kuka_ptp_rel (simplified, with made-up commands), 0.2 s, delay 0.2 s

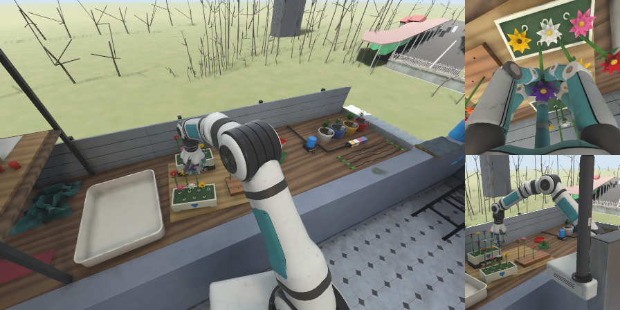R joints -24 36 82 0 57 2, 645 256 230, 8 3 -100, 93 37 8, 9, tips 0 -14 144, 13 -4 143, 8 10 144, -7 9 143, -13 -4 143. Torso joints 831. Base. Camera 26 175 864, 73 -12 -67, -16 -99 0

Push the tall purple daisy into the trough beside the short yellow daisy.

GRIP(48.8)
SET_thumb({thumb_x 0.0, thumb_y -6.3, thumb_z 0.4})
SET_index({index_x 5.5, index_y -1.5, index_z 0.7})
SET_middle({middle_x 3.0, middle_y 4.9, middle_z 1.2})
SET_ring({ring_x -3.9, ring_y 5.0, ring_z 0.6})
SET_little({little_x -5.5, little_y -1.8, little_z 0.7})
